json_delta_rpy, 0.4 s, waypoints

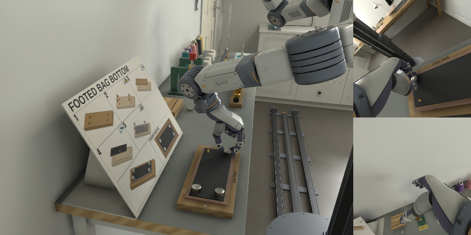R 544 -362 459, 49 66 -57, 75 -65 -11, 96, tips 15 -12 123, 21 106 124, 4 106 125, -13 107 122, -28 104 102. L 471 249 42, 1 -1 -100, 100 -1 1, 15, tips 14 -33 124, 24 -64 125, 7 -61 125, -10 -43 56, -22 -42 51. Base. Camera 576 1036 515, 5 -90 -43, -100 -6 2

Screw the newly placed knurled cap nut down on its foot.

{"right": {"position": {"x": 0.0, "y": 0.7, "z": 0.0}, "rotation": {"roll": 0.0, "pitch": 0.0, "yaw": 0.9}}, "left": {"position": {"x": -0.8, "y": 1.1, "z": -0.2}, "rotation": {"roll": 0.5, "pitch": 0.5, "yaw": -24.4}, "grip": 0.01, "thumb": {"thumb_x": 0.5, "thumb_y": -6.2, "thumb_z": -1.1}, "index": {"index_x": -0.5, "index_y": 5.7, "index_z": -1.5}, "middle": {"middle_x": 0.0, "middle_y": 1.9, "middle_z": -0.2}, "ring": {"ring_x": -0.1, "ring_y": -0.3, "ring_z": -0.2}, "little": {"little_x": 0.4, "little_y": 0.0, "little_z": 0.0}}, "base": {"forward": 0.2, "left": 0.7, "turn_left": 0.0}}
